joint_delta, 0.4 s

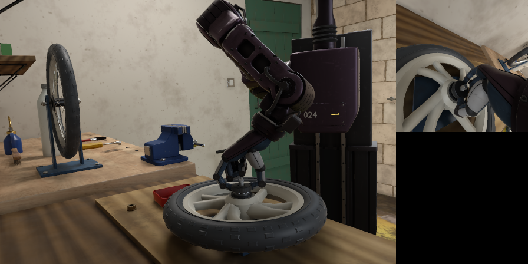R joints 119 8 -137 98 97 -79 150, 497 -95 89, 0 0 -100, 29 -96 0, 16, tips 9 19 90, 15 58 91, 5 38 52, -8 36 47, -18 35 43. Torso joints 637. Base. Camera 1036 119 278, -87 -48 -12, -48 88 -6

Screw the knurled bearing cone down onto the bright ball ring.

R493472487436578478529484t509518493i502484493m500500500r500500500l500500500 B500500500
